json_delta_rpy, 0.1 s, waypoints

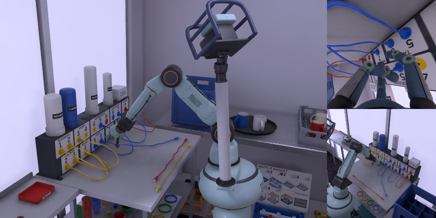R 616 -4 96, 61 -47 -64, 77 17 61, 29, tips 0 28 103, 17 10 147, -17 9 146. Base. Camera -283 1545 889, 33 -88 -33, -93 -36 2

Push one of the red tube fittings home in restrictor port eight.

{"arm": {"position": {"x": -49.7, "y": -11.9, "z": 30.6}, "rotation": {"roll": 4.2, "pitch": 1.6, "yaw": -12.0}, "thumb": {"thumb_x": 0.0, "thumb_y": -0.1, "thumb_z": -0.6}, "index": {"index_x": -0.3, "index_y": -0.6, "index_z": -0.3}, "middle": {"middle_x": 0.7, "middle_y": -0.5, "middle_z": -0.7}}, "base": {"forward": 0.2, "left": -0.5, "turn_left": 0.0}}
